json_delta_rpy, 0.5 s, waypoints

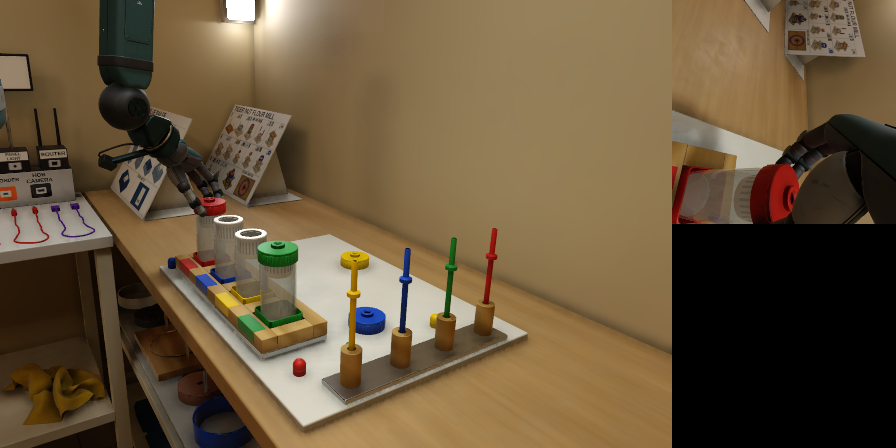R 458 128 156, 37 -29 -89, 64 77 1, 52, tips 14 13 124, 21 81 125, 4 81 125. Base. Camera 137 -797 418, 53 80 -30, 84 -55 2

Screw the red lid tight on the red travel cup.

{"arm": {"position": {"x": 2.8, "y": -1.3, "z": 0.6}, "rotation": {"roll": 26.8, "pitch": 28.2, "yaw": -42.2}, "grip": 0.38, "thumb": {"thumb_x": 3.1, "thumb_y": 19.0, "thumb_z": -2.4}, "index": {"index_x": -0.3, "index_y": -12.5, "index_z": -0.8}, "middle": {"middle_x": 0.0, "middle_y": -7.8, "middle_z": -0.5}}, "base": {"forward": -0.2, "left": 0.0, "turn_left": 0.0}}
